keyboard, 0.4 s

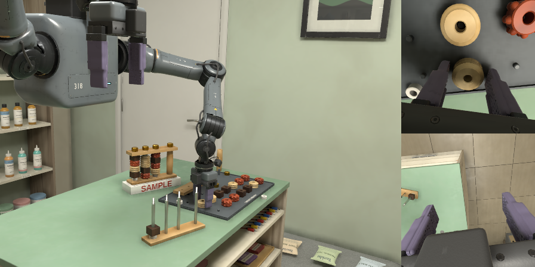R -139 48 674, 0 100 0, -43 0 -90, 94. L 28 534 1346, 0 100 0, 66 0 -75, 52. Base. Camera 563, 1 20 98, 100 -4 0

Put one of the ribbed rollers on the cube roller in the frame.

L> x38
